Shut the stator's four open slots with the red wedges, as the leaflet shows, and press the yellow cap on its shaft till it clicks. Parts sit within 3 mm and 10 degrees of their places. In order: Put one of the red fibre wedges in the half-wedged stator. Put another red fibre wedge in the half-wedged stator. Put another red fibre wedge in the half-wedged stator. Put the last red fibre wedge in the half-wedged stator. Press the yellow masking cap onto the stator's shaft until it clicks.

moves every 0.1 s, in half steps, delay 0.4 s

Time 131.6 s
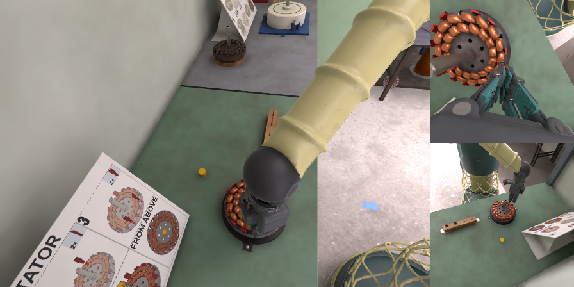C550 R519637296500600500533500406002e601521361

R500506500
hold
hold
R500506500500500500514
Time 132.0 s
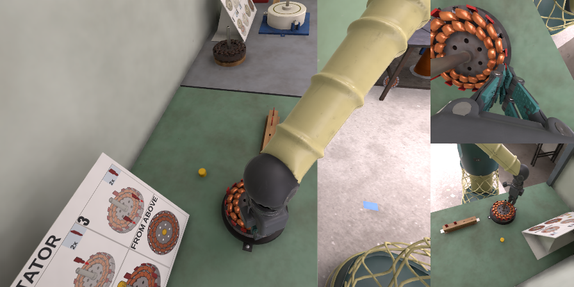C550 R519640296500600500533500406002e600521360

hold
hold
hold
hold
R500500500
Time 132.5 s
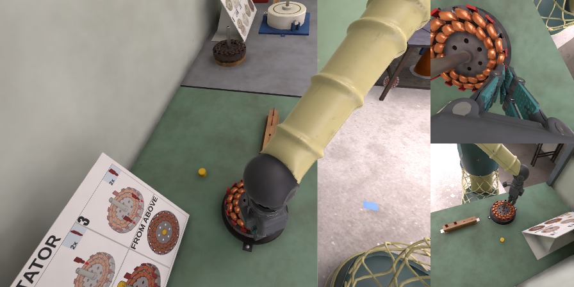C550 R519641296501600500533500406020e600522360

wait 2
R500486500
R500470500
R507444502500498500500e525480513
R515426505500492500500e536474522
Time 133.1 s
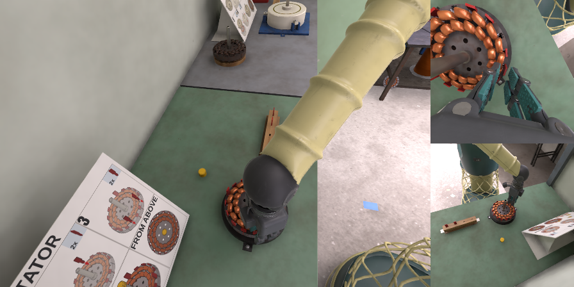C550 R519641296500600500533500406020e600522360

R533434522500486500500e546472536
R547458541500480500500
R550482565499476499500
R545496583499474499500e552504579
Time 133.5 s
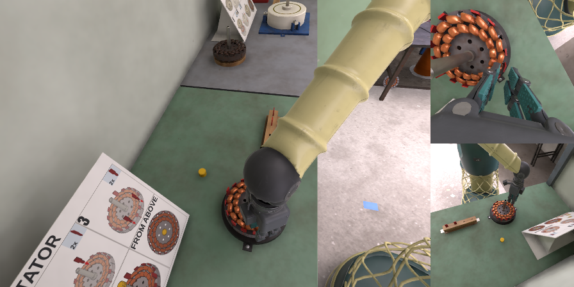C550 R520632296500600500535500406020e605517363

R536504594500474500500e551516586
R527508596500476500500e545522580
R522510599500476497500e543524577
R517512600500474497500e541528573
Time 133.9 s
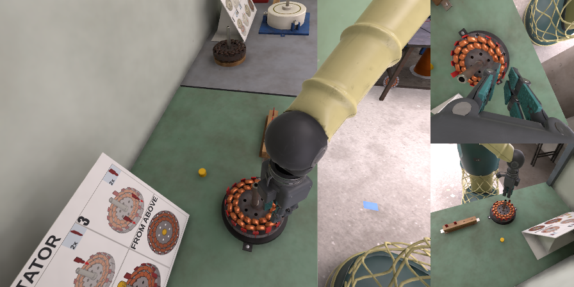C550 R529624307500600500549500413020e617515377

R512514600500474500500e540532569
R509514600500476500500e541534563
R507514601501476499500e538534560
R505512601501474499500e538534557
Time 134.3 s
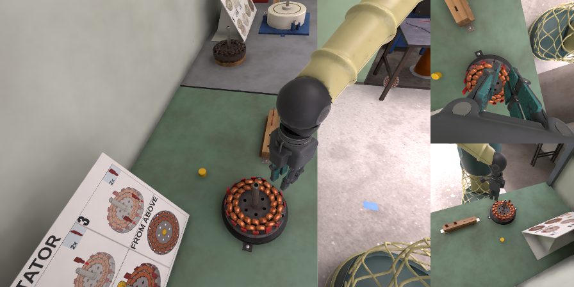C550 R535626329500600500565500424020e627520394

R502512598500474500500e537536553
R500514599501474501500e536538549
R501512596501476501500e533534543
R501512591501476499500e529534538
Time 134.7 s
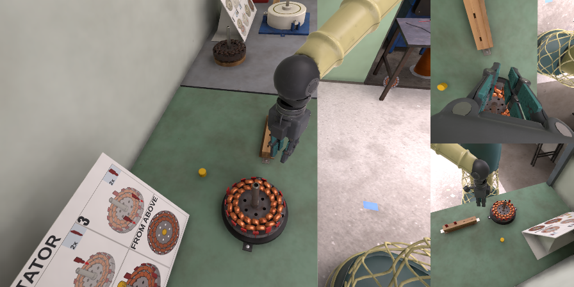C550 R537629351500600499578500438020e636528408

R499512579501474499500e521532532
R497514565501476501500e517528525
R496512547501478501500e512522519
R498510531500482500500
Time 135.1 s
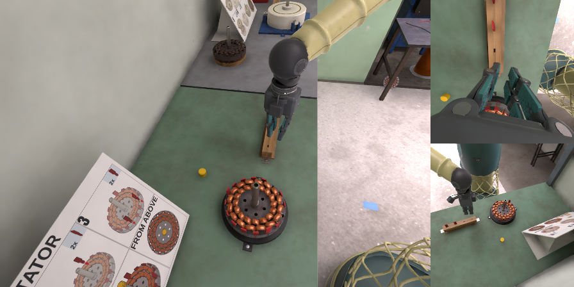C550 R538632373500600499589500454020e644536418

R499508517500488500500
R500508508501494499500
hold
R499500499501500501500
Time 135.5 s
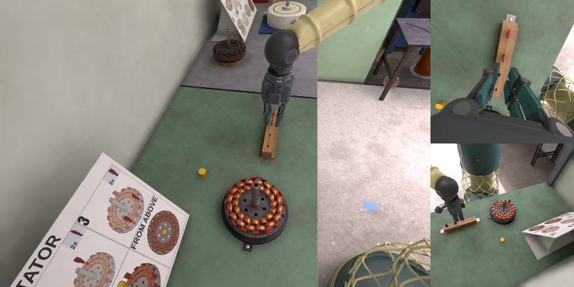C550 R537634386500600500596500470020e647542423

hold
R501500499
hold
hold
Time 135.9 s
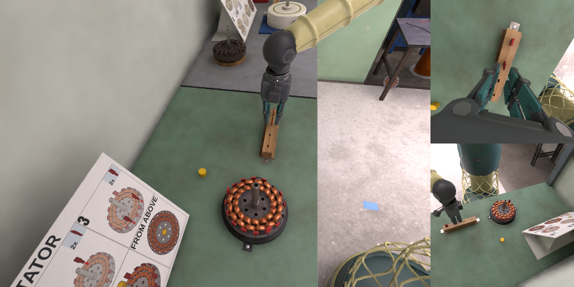C550 R537636388500600500597500475020e647542424

R500506500
R500514500
R500520500
R500522500
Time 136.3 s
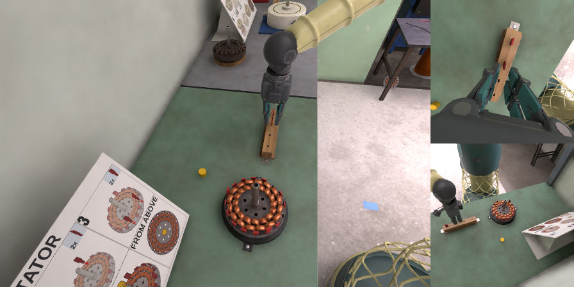C550 R537636388500600500597500474020e647542424

R501518499
R501512499
hold
hold
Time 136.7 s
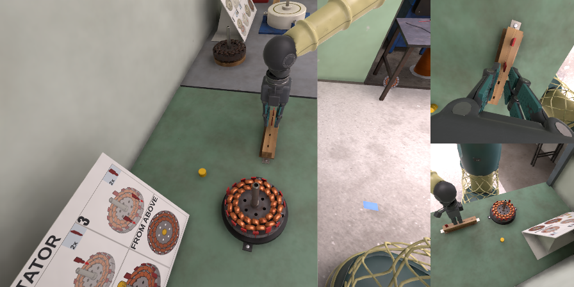C550 R537640388500600500597500474020e646543424

R499500499500500500480
hold
hold
hold
